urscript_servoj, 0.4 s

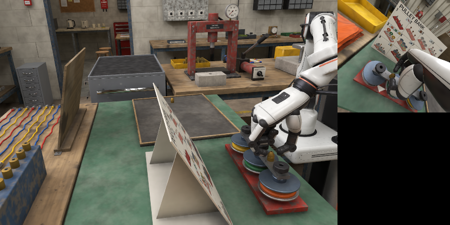R joints -59 18 86 -57 72 54, 485 491 103, 0 0 -100, 100 -3 0, 12, tips 25 43 154, 25 91 157, 9 61 103, -14 57 92, -30 55 84. Torso joints 347. Base. Camera 854 1090 501, -12 -92 -37, -99 14 -3
servoj([-1.0213, 0.3096, 1.4972, -0.9930, 1.2623, 0.9408])
rq_move(233)
set_thumb([0.025, 0.043, 0.154])
set_index([0.025, 0.091, 0.157])
set_middle([0.009, 0.061, 0.103])
set_ring([-0.014, 0.057, 0.092])
set_little([-0.030, 0.055, 0.084])
set_torso([0.347])
set_base([0.000, 0.000, 0.0000])

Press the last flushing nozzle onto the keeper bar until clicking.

servoj([-0.9326, 0.1703, 1.5744, -0.9479, 1.2683, 0.8128])
rq_move(230)
set_thumb([0.025, 0.042, 0.155])
set_index([0.025, 0.092, 0.157])
set_middle([0.009, 0.061, 0.105])
set_ring([-0.014, 0.057, 0.094])
set_base([0.000, 0.000, 0.0003])
